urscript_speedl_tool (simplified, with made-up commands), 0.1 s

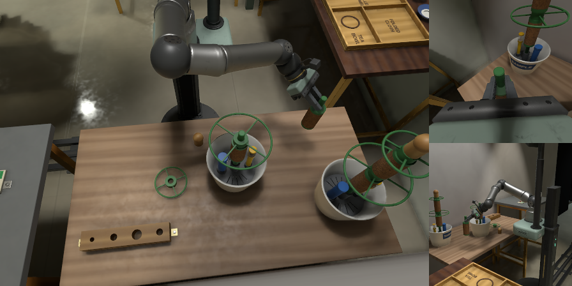R 362 728 517, 68 57 -47, -58 0 -82, 18. Camera 980, 1 89 45, 100 -1 0

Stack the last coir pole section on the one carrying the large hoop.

speedl(in_tool([0.115, 0.142, -0.164, -0.10, 0.00, 0.07]), a=5)
rq_move(254)
